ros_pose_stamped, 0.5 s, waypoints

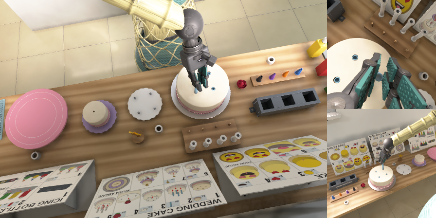R 729 -35 195, 42 11 -90, 27 -96 1, 14. Base. Camera 1046 -216 915, -33 3 -94, 25 97 -6
pose: {position: {x: 0.7288, y: -0.0351, z: 0.1952}, orientation: {x: -0.966, y: -0.136, z: -0.220, w: 0.026}}
gripper: {position: 0.0145}
base: {forward: 0.0000, left: 0.0000, turn_left: 0.000}

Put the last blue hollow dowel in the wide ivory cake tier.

pose: {position: {x: 0.7278, y: -0.0354, z: 0.1832}, orientation: {x: -0.966, y: -0.136, z: -0.220, w: 0.026}}
gripper: {position: 0.0000}
base: {forward: 0.0001, left: 0.0000, turn_left: 0.000}
